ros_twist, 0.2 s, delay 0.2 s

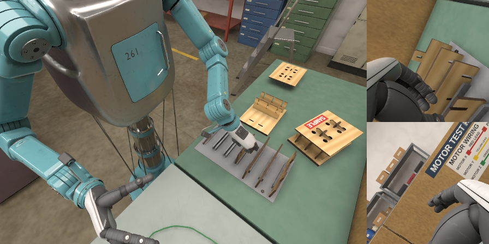R 382 -329 1227, 76 63 16, 65 -76 -4, 96, tips 15 -12 123, 21 106 124, 4 106 125. L 481 73 997, 6 39 -92, -99 17 0, 17, tips 15 -31 125, 21 -62 125, 4 -63 125. Base. Camera 500 -379 1587, -36 56 -74, 85 52 -2

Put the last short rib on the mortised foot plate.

right_twist: {linear: {x: 0.000, y: 0.000, z: 0.000}, angular: {x: 0.00, y: 0.00, z: 0.00}}
right_gripper: {position: 0.096}
right_thumb: {thumb_x: 0.000, thumb_y: 0.000, thumb_z: 0.000}
right_index: {index_x: 0.000, index_y: 0.000, index_z: 0.000}
right_middle: {middle_x: 0.000, middle_y: 0.000, middle_z: 0.000}
left_twist: {linear: {x: 0.004, y: 0.019, z: -0.040}, angular: {x: 0.00, y: 0.00, z: 0.00}}
left_gripper: {position: 0.017}
left_thumb: {thumb_x: 0.000, thumb_y: 0.000, thumb_z: 0.000}
left_index: {index_x: 0.000, index_y: 0.000, index_z: 0.000}
left_middle: {middle_x: 0.000, middle_y: 0.000, middle_z: 0.000}
cmd_vel: {linear: {x: 0.000, y: 0.000}, angular: {z: 0.00}}
